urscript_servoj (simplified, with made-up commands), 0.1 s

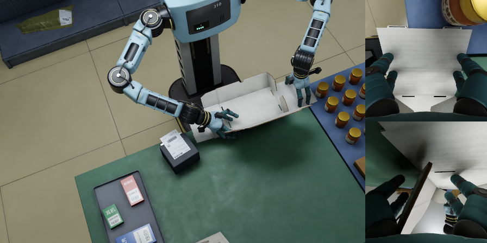R joints 73 55 -91 100 -67 32 41, 522 -84 812, 28 74 -61, -95 31 -5, 77, tips 18 -44 131, 19 49 130, -19 44 131, -19 -42 132. L joints 93 53 -104 101 -90 78 45, 476 235 794, 1 0 -100, 100 -6 1, 108, tips 19 61 131, 19 -63 130, -19 -64 130, -19 61 131. Torso joints 581. Base. Camera 1303 -438 2368, -50 9 -86, 37 92 -12
right: servoj([1.2801, 0.9584, -1.5938, 1.7513, -1.1707, 0.5567, 0.7208])
right: rq_move(79)
right: set_thumb([0.018, -0.044, 0.131])
right: set_index([0.019, 0.049, 0.130])
right: set_middle([-0.019, 0.044, 0.131])
right: set_ring([-0.019, -0.042, 0.132])
left: servoj([1.6290, 0.9175, -1.8170, 1.7610, -1.5790, 1.3670, 0.7791])
left: rq_move(9)
left: set_thumb([0.019, 0.061, 0.131])
left: set_index([0.019, -0.063, 0.130])
left: set_middle([-0.019, -0.064, 0.130])
left: set_ring([-0.019, 0.061, 0.131])
set_torso([0.581])
set_base([0.000, 0.000, 0.0000])

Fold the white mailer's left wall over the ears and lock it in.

right: servoj([1.2600, 0.9052, -1.5519, 1.6331, -1.1123, 0.6303, 0.5863])
right: rq_move(73)
right: set_thumb([0.018, -0.048, 0.131])
right: set_index([0.019, 0.048, 0.131])
right: set_middle([-0.019, 0.048, 0.131])
right: set_ring([-0.019, -0.049, 0.131])
left: servoj([1.6081, 0.8731, -1.8203, 1.7136, -1.5756, 1.3559, 0.8199])
left: rq_move(41)
left: set_thumb([0.019, 0.060, 0.131])
left: set_index([0.019, -0.058, 0.131])
left: set_middle([-0.019, -0.059, 0.131])
left: set_ring([-0.019, 0.060, 0.131])
set_torso([0.579])
set_base([0.000, 0.000, 0.0001])
